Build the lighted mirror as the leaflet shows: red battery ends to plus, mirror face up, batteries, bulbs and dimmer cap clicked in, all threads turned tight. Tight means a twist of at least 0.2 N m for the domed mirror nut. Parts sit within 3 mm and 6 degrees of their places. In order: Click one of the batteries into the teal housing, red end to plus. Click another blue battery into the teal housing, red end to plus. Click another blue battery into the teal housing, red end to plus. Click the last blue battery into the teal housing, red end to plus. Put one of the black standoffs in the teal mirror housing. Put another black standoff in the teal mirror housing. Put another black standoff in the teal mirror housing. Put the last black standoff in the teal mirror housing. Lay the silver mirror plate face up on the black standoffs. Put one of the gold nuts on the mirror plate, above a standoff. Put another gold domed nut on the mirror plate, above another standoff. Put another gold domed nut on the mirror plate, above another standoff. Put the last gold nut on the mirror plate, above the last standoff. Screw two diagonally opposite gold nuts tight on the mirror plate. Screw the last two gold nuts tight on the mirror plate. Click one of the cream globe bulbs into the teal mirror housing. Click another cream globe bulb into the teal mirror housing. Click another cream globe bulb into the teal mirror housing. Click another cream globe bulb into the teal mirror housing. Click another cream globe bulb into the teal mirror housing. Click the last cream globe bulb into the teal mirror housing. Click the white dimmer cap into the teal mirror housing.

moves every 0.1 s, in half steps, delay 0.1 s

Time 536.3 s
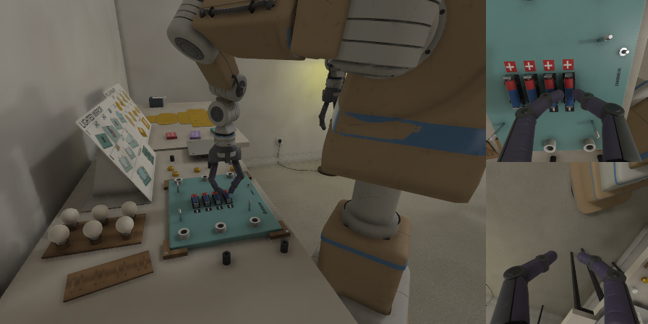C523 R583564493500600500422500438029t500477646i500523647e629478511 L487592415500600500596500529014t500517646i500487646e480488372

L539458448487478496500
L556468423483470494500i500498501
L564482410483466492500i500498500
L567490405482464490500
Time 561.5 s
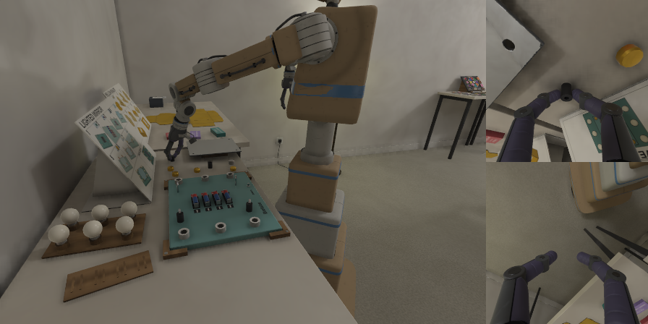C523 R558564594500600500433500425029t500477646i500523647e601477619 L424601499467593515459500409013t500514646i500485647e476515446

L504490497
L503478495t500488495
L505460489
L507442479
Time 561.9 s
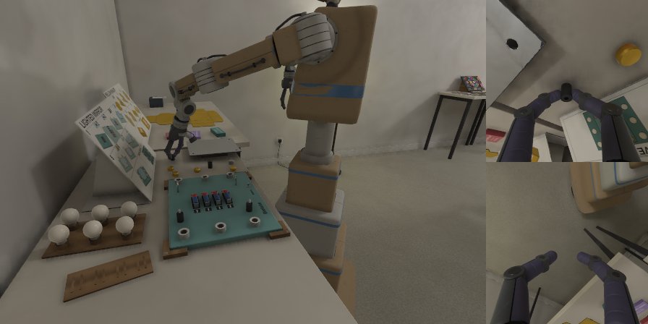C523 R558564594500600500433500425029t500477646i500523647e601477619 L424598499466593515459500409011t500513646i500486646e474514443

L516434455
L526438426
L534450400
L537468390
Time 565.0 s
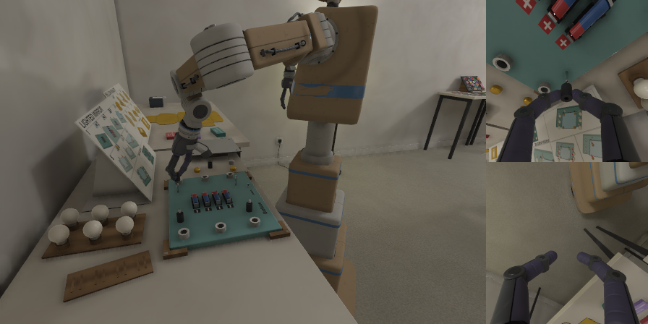C523 R558564593500600500433500425029t500477646i500523647e601477619 L448587425466593515459500409011t500513646i500486646e491502366

L502512500
L502518500
L502522498
L502526500
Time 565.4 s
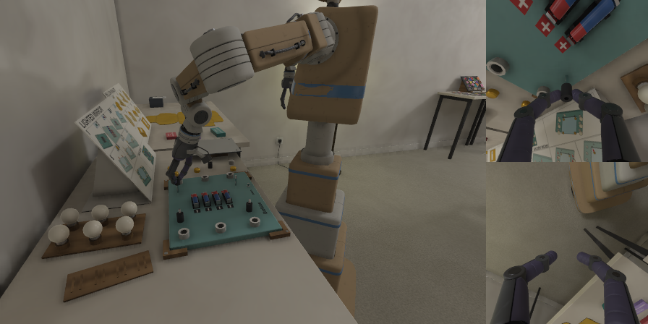C523 R558564593500600500433500425029t500477646i500523647e601477619 L448591424466593515459500409011t500513646i500486646e491504367

L502528500
L502522500
L502514500
L502506500
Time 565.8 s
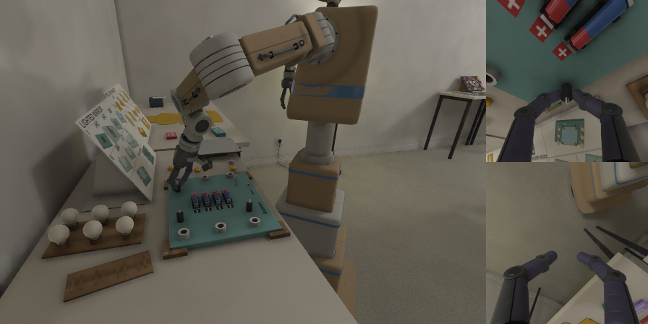C523 R558564593500600500433500425029t500477646i500523647e601477619 L448596424466593515459500409011t500514646i500486646e490506368

L502504500
hold
hold
L502496500t500491496i500514494
L502494500t500497499i500505499
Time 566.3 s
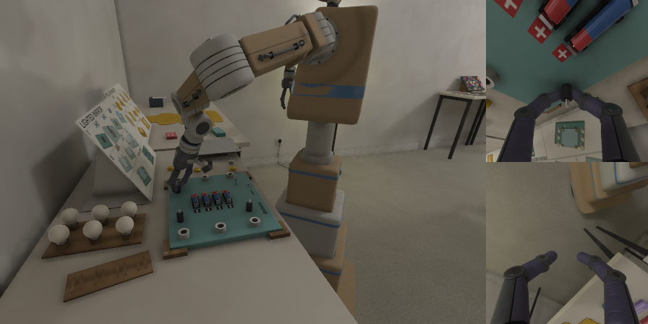C523 R558564593500600500433500425029t500477646i500523647e601477619 L448597424466593515459500409011t500514646i500486646e490506368

L502486500t500501500i500499500
L502474500t500503500i500497500
L502460502500500498500t500505500i500495500
L506450511497502494500t500508500i500492500
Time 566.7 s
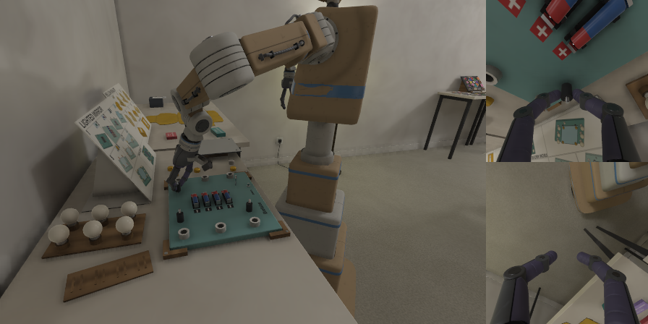C523 R558564593500600500433500425029t500477646i500523647e601477619 L448593425466593515459500409016t500516646i500484646e491504367

L514452542494504487500i500494500
L521458578491506479500
L529470601486508474500t500501500e412488618
L533480615484510472500e410468646
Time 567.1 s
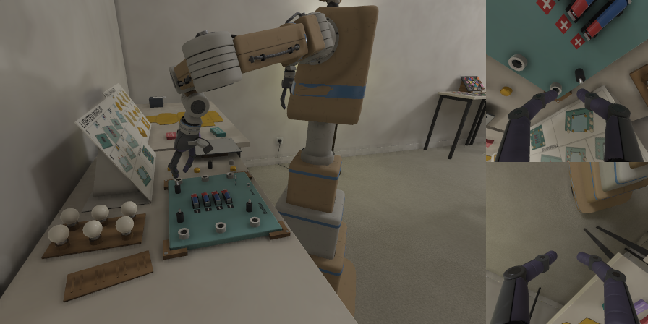C523 R558564593500600500433500425029t500477646i500523647e600477619 L451585435477596513456501410030t500524646i500477646e479503381

L533486620482510472500e422452663
L537494620482510470500e446450669
L537498618482510470500e469450678
L535504614484508472500e493456677
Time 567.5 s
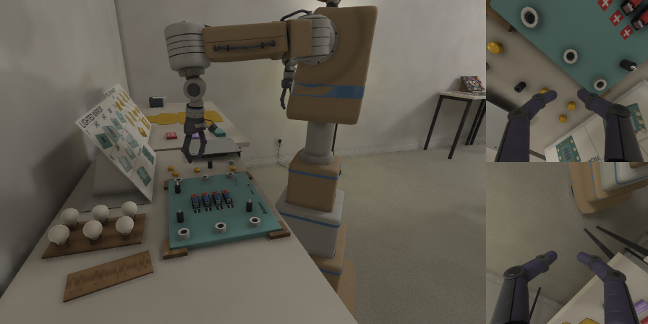C523 R558564594500600500433500425029t500477646i500523647e601477619 L459583460498600501449500414030t500524646i500477646e467493416

L529512603484508476500e514478668
L524520585487508482500e528508641
L516524556492506487500
L510524527497504490500
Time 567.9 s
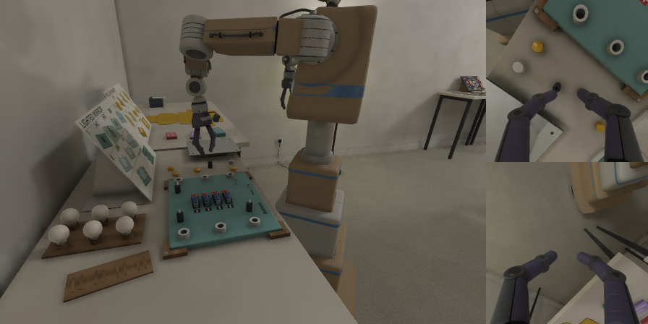C523 R558564594500600500433500425029t500477646i500523647e601477619 L465587481514598490445499417030t500524646i500477646e471493445

L505514505
hold
hold
L502498498
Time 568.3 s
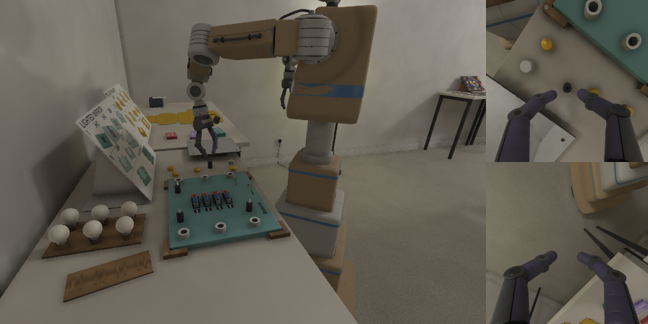C523 R558564594500600500433500425029t500477646i500523647e601477619 L466590483517598488444500417030t500524646i500477646e472494447

L502500498
L501508496
L501520496
L501536496
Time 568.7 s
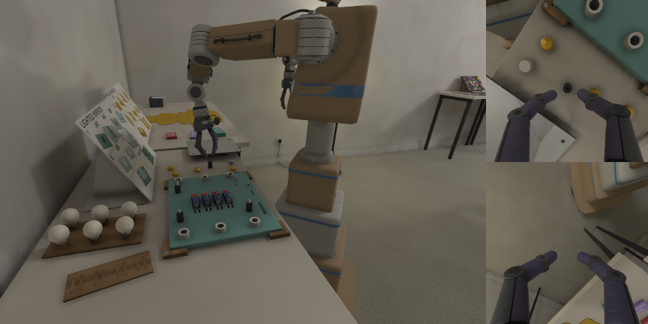C523 R558564594500600500433500425029t500477646i500523647e601477619 L466592483517598488444500417030t500524646i500477646e472496448

L499544496
L501540496
L501526496
L502512498500498502500
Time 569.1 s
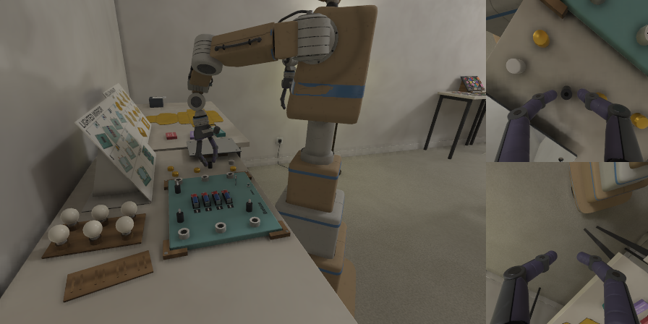C523 R558564594500600500433500425029t500477646i500523647e601477619 L466600483517598488444500417030t500524646i500477646e474502450

hold
L502498498
hold
Lt500495500i500505500
hold
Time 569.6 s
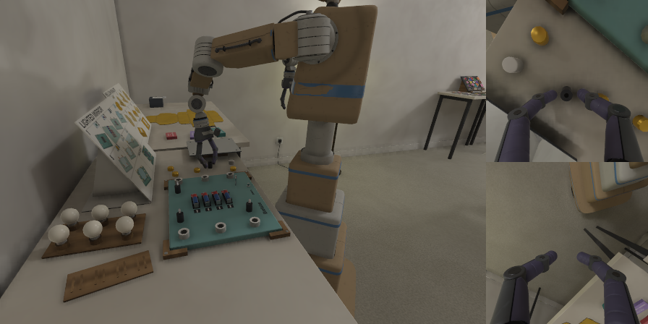C523 R558564594500600500433500425029t500477646i500523647e601477619 L466601483517598488444500417028t500523646i500478646e474502450

Lt500495500
Lt500495500i500505500
Lt500495500i500505500
Lt500495500
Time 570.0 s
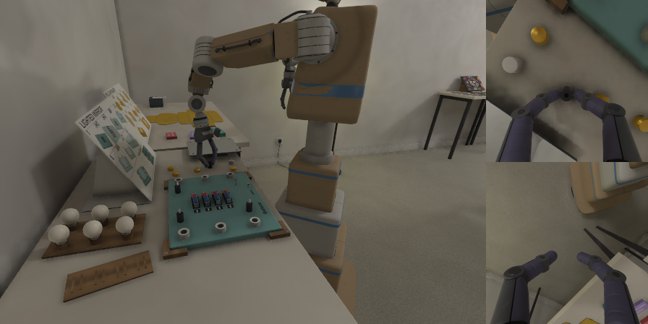C523 R558564594500600500433500425029t500477646i500523647e601477619 L466601483517598488444500417016t500516646i500484647e474502450

Lt500499500i500501500
Lt500495498i500507497
Lt500491496i500515494
Lt500487494i500519491
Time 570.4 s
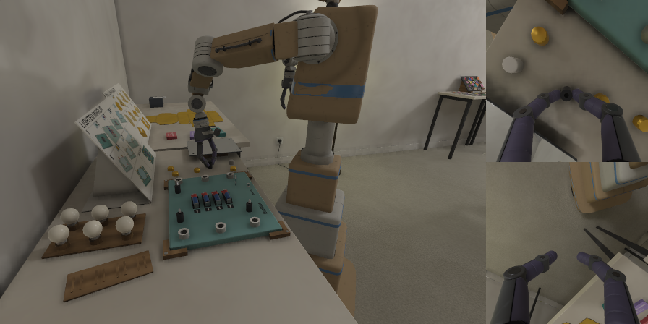C523 R558564594500600500433500425029t500477646i500523647e601477619 L465601483517598488444500417013t500514646i500485646e474502450

L503496495i500518492
L503486495
L503470495i500518493
L506448487500504500500
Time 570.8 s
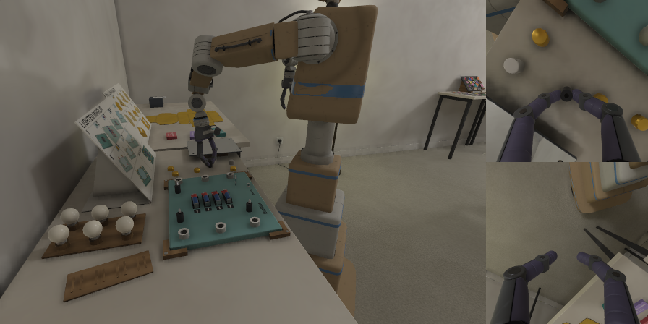C523 R558564594500600500433500425029t500477646i500523647e601477619 L466598482517598489444500417011t500514645i500486646e473500449

L514430474500506500500
L531430447500508498500e477442439
L549438420500510498500e476438419
L560458400500510498500e480454406
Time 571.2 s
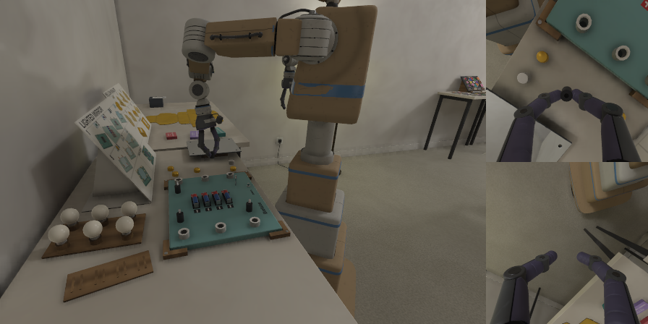C523 R558564594500600500433500425029t500477646i500523647e601477619 L471585473515598488439500420011t500514645i500486646e468489435

L566478394498510498500
L567492391498510498500
L564496394497510496500
L559498403499508496500
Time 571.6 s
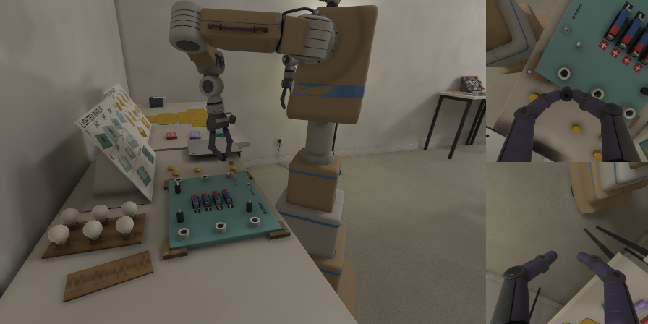C523 R558564594500600500433499425029t500477646i500523647e601477619 L485582451514598487434499425011t500514645i500486646e467486416

L553500416500508498500
L538500440498506498500
L523498462498504498500
L512498482
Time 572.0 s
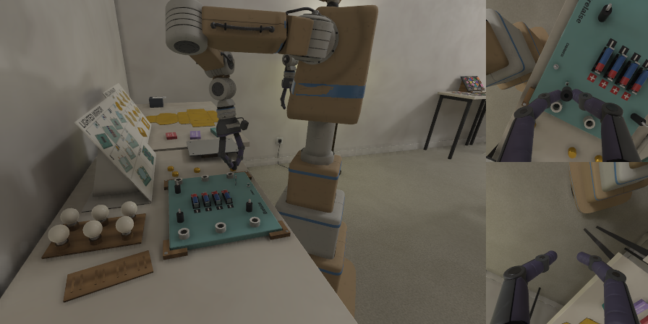C523 R558564593500600500433500425029t500477646i500523647e601477619 L493582438514598486431500428011t500514645i500486646e468487405

hold
hold
hold
L502510500
L502522502
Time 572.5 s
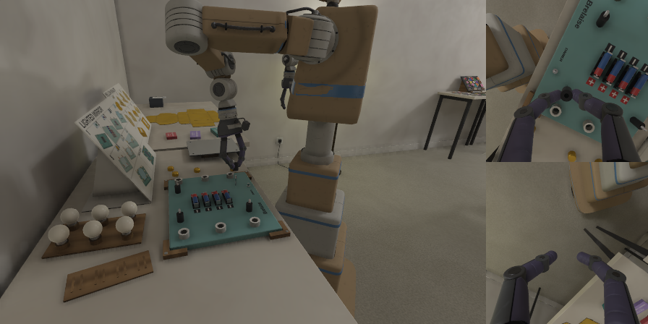C523 R558564594500600500433500425029t500477646i500523647e601477619 L493582438515598485430500428011t500514645i500486646e468488405

L502522500
L502516500e497506508
L502512498
L502512498
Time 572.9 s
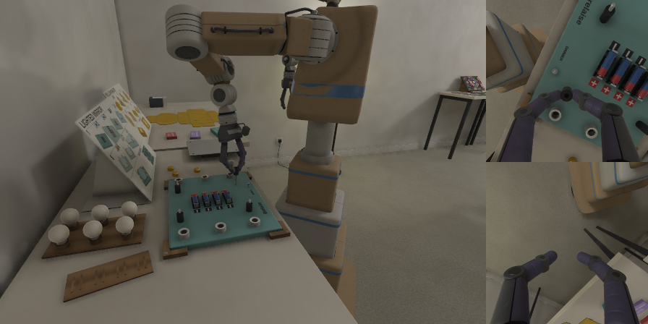C523 R558564594500600500433500425029t500477646i500523647e601477619 L493587438515598485430500428011t500514645i500486646e468490407

L502518498
L500524498
L502526498
L502526498
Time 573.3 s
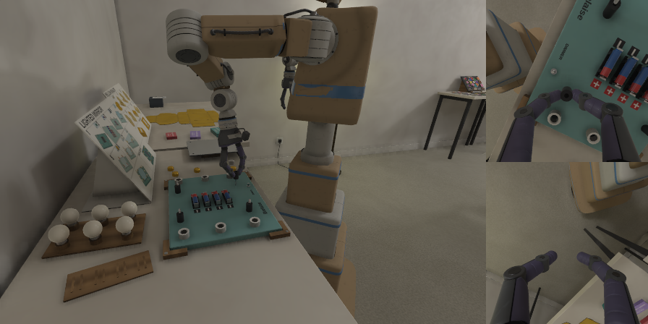C523 R558564594500600500433500425029t500477646i500523647e601477619 L493592438515598485430500428011t500514645i500486646e468494407

L502522498
L502518498
L502510498
hold
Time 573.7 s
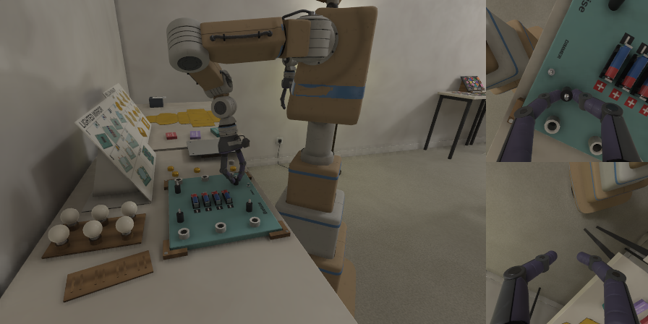C523 R558564594500600500433500425029t500477646i500523647e601477619 L493596438515598485430500428011t500514645i500486646e468497408

L502500500
hold
hold
hold
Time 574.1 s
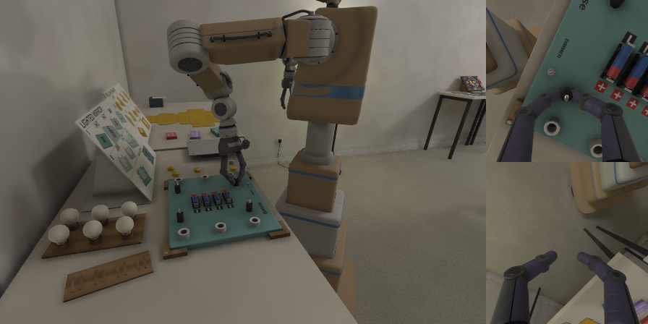C523 R558564594500600500433500425029t500477646i500523647e601477619 L493597438515598485430500428011t500514645i500486646e468497408

L502498498t500494498i500509497
L502494498t500500499i500501500
L502484498t500502500i500498500
L502472498t500504500i500496500
L502456498t500505500i500494500
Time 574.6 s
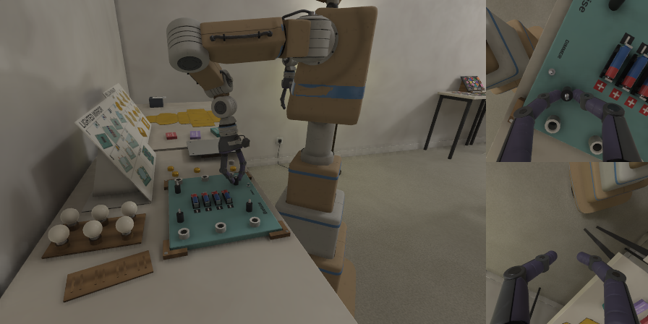C523 R558564594500600500433500425029t500477646i500523647e601477619 L493594438515598485430500428017t500517646i500484646e468495407

L502444498t500505500
L500448498i500497500
L502460498
L502478498
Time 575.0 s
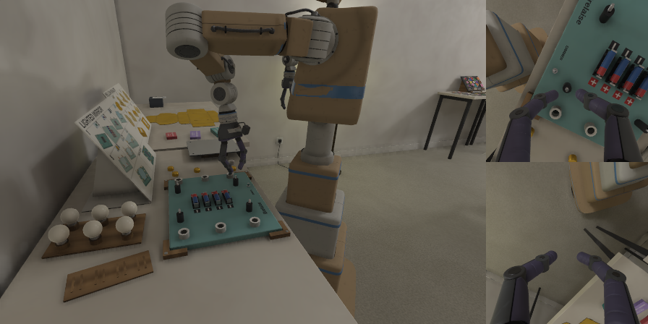C523 R558564594500600500433500425029t500477646i500523647e601477619 L493584438515598486430500428026t500521646i500479646e468488405

hold
hold
L502498498
Lt500512500i500510500
Lt500525500i500529486
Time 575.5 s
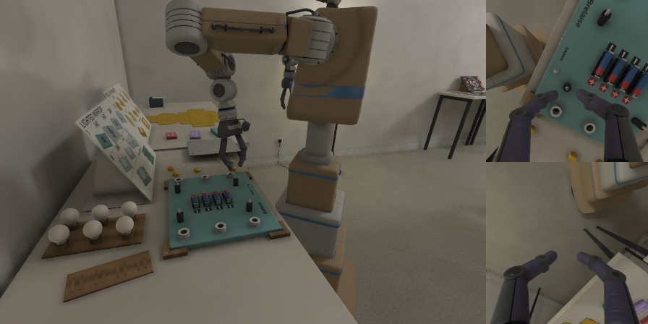C523 R558564594500600500433500425029t500477646i500523647e601477619 L493583438515598485430500428026t500522646i500479646e468488405

Li500535480
Li500527481
Li500515482
Li500508484
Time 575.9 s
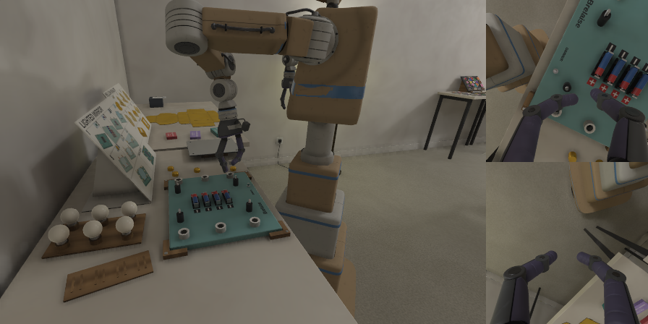C523 R558564594500600500433500425029t500477646i500523647e601477619 L493583438515598485430500428016t500546646i500513628e468488405

hold
hold
hold
Lt500495498
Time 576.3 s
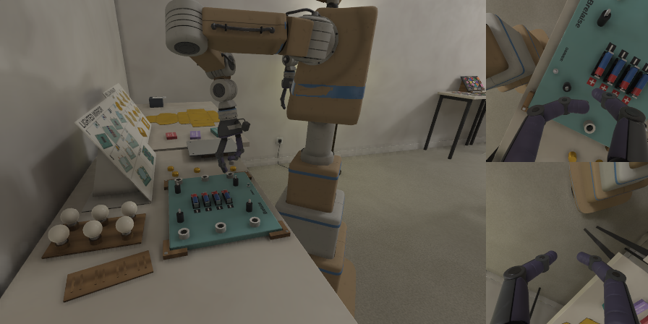C523 R558564594500600500433500425029t500477646i500523647e601477619 L493583438515598485430500428011t500547646i500519614e468488405

hold
Lt500495498
Lt500496498
L500498500t500496498
L495498511504496497500t500496498
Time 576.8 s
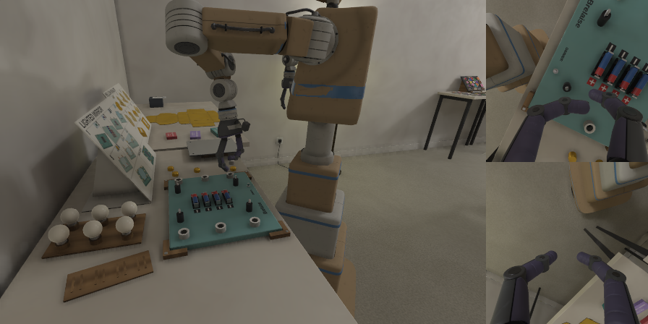C523 R558564594500600500433500425029t500477646i500523647e601477619 L493583438515598485430500428004t500540643i500519614e468488405

L488500526509490495500
L475502548519478489500e503502481
L462504572528468486500
L450506590538464484500
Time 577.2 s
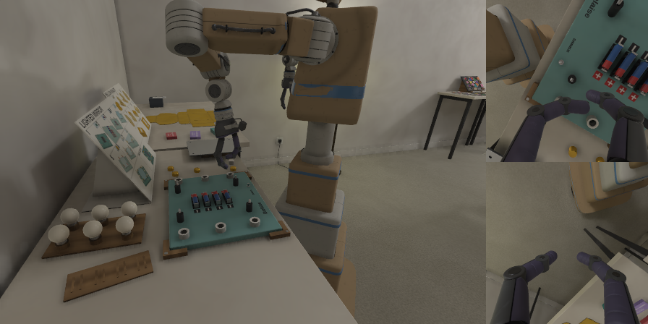C523 R558564594500600500433500425029t500477646i500523647e601477619 L489583446522598496439510421000t500536641i500519614e469489402

L444508603544458486500t500501501
L444508605547456489500
L445508607548454493500
L445508609548454497500
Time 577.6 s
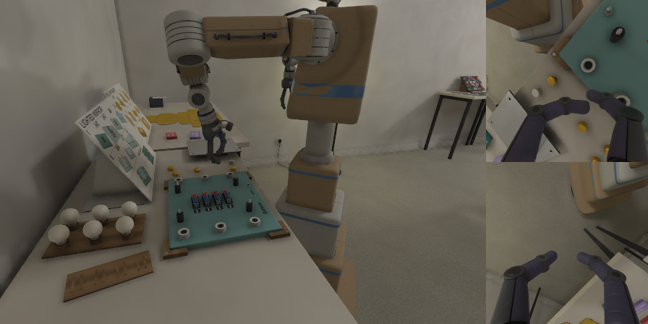C523 R558564594500600500433500425029t500477646i500523647e601477619 L478585469527591532466540415002t500537642i500519614e470497398

L447506607548456499500e509554495
L451506598545458502500
L458506587539462506500
L470504561529472506500
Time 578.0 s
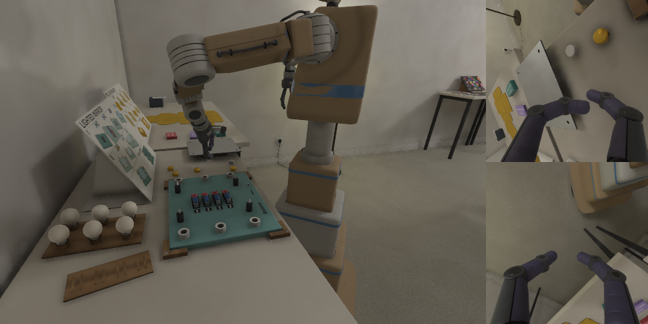C523 R558564594500600500433500425029t500477646i500523647e601477619 L466587491513575565491566425002t500537642i500519614e472509399

L483500539521482505500
L494498517
L499498504504496501500
hold
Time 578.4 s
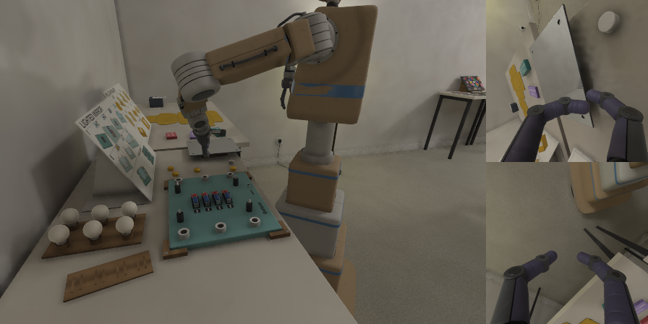C523 R558564594500600500433500425029t500477646i500523647e601477619 L463588499504567574497574433002t500537642i500519614e473513399

hold
L502508498
L502522500
L503536504
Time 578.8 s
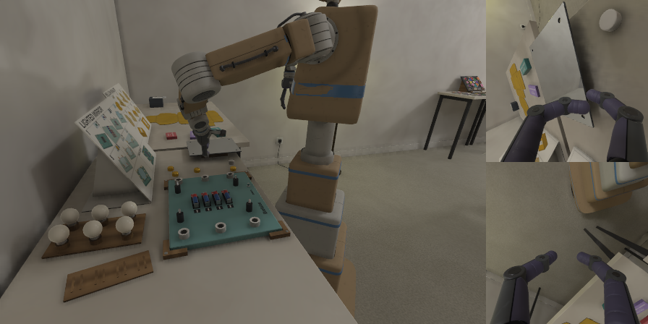C523 R558564594500600500433500425029t500477646i500523647e601477619 L462589499503567574497574433002t500537642i500519614e473514400

L503540510
L503526524
L503510534
L503500536
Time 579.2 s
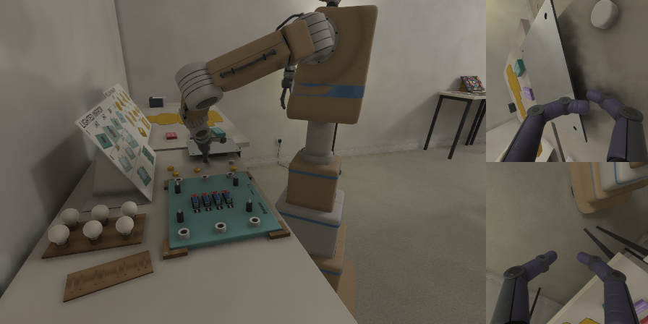C523 R558564594500600500433500425029t500477646i500523647e601477619 L463596503503567574497574433002t500537642i500519614e474519406

L503498534
L502498528
L503496524e496500527
L502496512e498500514
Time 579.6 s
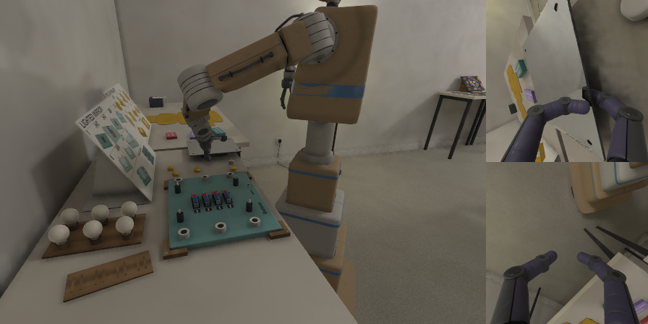C523 R558564594500600500433500425029t500477646i500523647e601477619 L463596510503567574497574433002t500537642i500519614e473520412

Le499498506
hold
hold
hold
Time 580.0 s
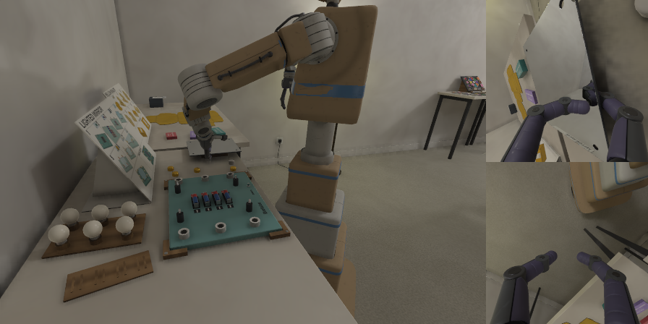C523 R558564594500600500433500425029t500477646i500523647e601477619 L463596511503567574497574433002t500537642i500519614e473520412

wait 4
Lt500491499
Lt500480498
hold
Lt500486497
Lt500487495
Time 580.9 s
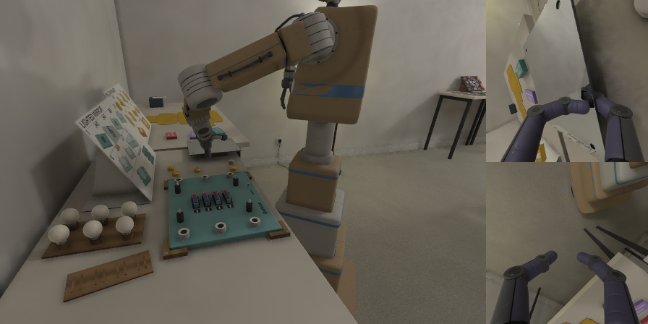C523 R558564594500600500433500425029t500477646i500523647e601477619 L463596511503567574497574433000t500521641i500518614e473520412

Li500501499
L500496498t500488495
Li500503499
Lt500489495i500505499
L502496498t500490495i500507498
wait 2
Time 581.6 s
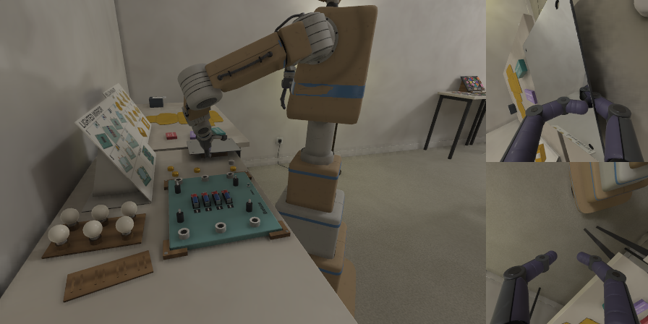C523 R558564594500600500433500425029t500477646i500523647e601477619 L463596511503567574497574433000t500520641i500518614e473519412

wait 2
L501494496504498501500
L501490496506498501500
L502486498508500499500
L502482498508502499500
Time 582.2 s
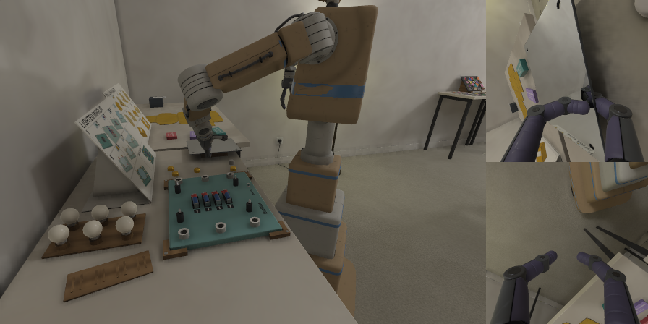C523 R558564594500600500433500425029t500477646i500523647e601477619 L463595511502566575498575434000t500520641i500519613e473520411

L502480498
L502474498
L502472498
L501470494
